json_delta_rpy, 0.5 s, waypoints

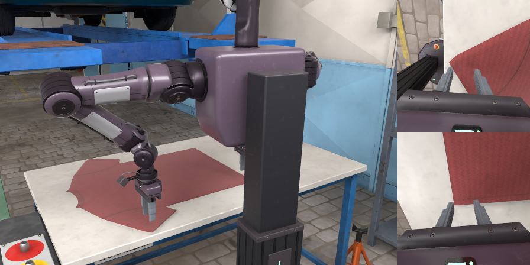R 350 -197 51, 0 0 -100, 99 13 0, 40. L 165 289 50, 0 0 -100, 99 13 0, 43. Base. Camera -910 584 681, 87 -39 -30, -41 -91 0

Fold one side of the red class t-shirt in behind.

{"right": {"position": {"x": -0.6, "y": -1.9, "z": -34.8}, "rotation": {"roll": 0.1, "pitch": -0.1, "yaw": 0.2}}, "left": {"position": {"x": -0.4, "y": 3.8, "z": -34.9}, "rotation": {"roll": 0.0, "pitch": -0.1, "yaw": 0.0}}}
